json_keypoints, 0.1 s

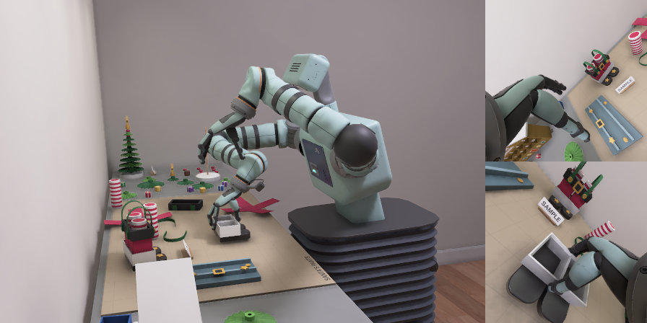R 443 23 49, -1 2 -100, 100 1 -1, 60, tips 12 4 105, 17 78 107, 4 74 106. L 490 275 309, 0 0 -100, -100 0 0, 81, tips 13 10 103, 18 -89 104, 3 -90 105. Base. Camera 696 1439 539, -21 -96 -20, -97 22 -3
{"right": {"points": [444.0, 21.2, 169.2, 403.2, 23.0, 49.6, 482.9, 23.9, 48.9], "thumb": [12.2, 3.7, 105.0], "index": [17.0, 78.2, 107.3], "middle": [3.7, 73.8, 105.7]}, "left": {"points": [489.8, 275.2, 428.9, 439.2, 274.9, 309.0, 539.8, 275.0, 308.7], "thumb": [12.7, 10.3, 103.3], "index": [17.8, -89.0, 104.3], "middle": [3.4, -89.5, 105.2]}, "base": [0.0, 0.0, 0.000]}

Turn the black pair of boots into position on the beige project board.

{"right": {"points": [443.4, 20.5, 162.6, 410.0, 22.4, 42.9, 474.7, 23.2, 42.4], "thumb": [12.0, 22.6, 104.1], "index": [17.4, 71.8, 108.1], "middle": [3.5, 63.5, 103.9]}, "left": {"points": [489.4, 274.9, 429.1, 439.1, 274.7, 309.1, 539.7, 274.8, 309.1]}}
